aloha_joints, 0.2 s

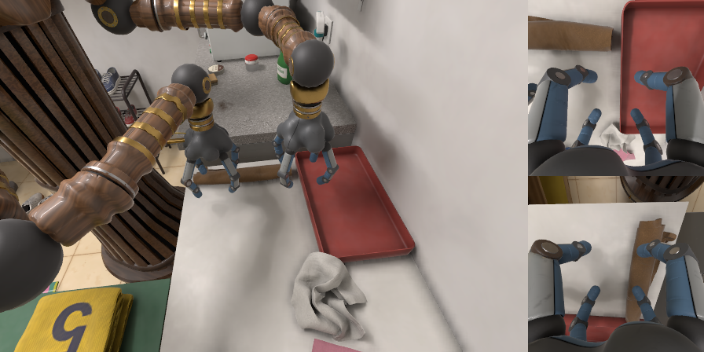R joints 32 79 -91 125 78 -99 22, 516 -45 892, 4 -6 -100, 35 94 -5, 114, tips 0 -71 179, 63 0 179, 0 63 179, -62 0 179. L joints 21 87 -87 82 86 -93 -49, 753 17 939, 0 0 -100, 34 94 0, 96, tips 0 58 179, 58 0 179, 0 -58 179, -57 0 179. Torso joints 252. Base. Camera 834 -444 1419, -26 62 -74, 94 33 -5
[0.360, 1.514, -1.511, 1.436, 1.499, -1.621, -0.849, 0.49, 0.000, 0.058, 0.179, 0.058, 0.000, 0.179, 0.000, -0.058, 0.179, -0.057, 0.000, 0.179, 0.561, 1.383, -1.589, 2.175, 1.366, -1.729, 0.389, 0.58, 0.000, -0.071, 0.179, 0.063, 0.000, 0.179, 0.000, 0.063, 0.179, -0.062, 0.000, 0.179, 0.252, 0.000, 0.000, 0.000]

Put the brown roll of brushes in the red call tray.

[0.393, 1.500, -1.518, 1.486, 1.492, -1.618, -0.831, 0.49, 0.000, 0.058, 0.179, 0.058, 0.000, 0.179, 0.000, -0.057, 0.179, -0.058, 0.000, 0.179, 0.579, 1.383, -1.596, 2.212, 1.371, -1.712, 0.409, 0.51, 0.000, -0.059, 0.179, 0.058, 0.000, 0.179, 0.000, 0.058, 0.179, -0.058, 0.000, 0.179, 0.252, 0.000, 0.000, 0.000]
